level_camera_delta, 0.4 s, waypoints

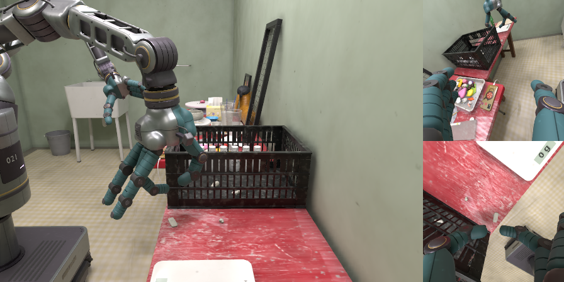R -102 351 692, 7 100 6, -82 9 -57, 29, tips 0 -30 208, 37 164 207, 0 27 210, -37 164 206. L -377 249 1314, 53 47 -71, -84 38 -38, 202, tips 0 120 232, 37 -117 234, 0 -117 234, -37 -117 234. Camera 1192, 0 30 95, 100 0 0

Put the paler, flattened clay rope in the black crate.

R488623521501520511500t500500500i500500500m500500500r500500500 L500500500
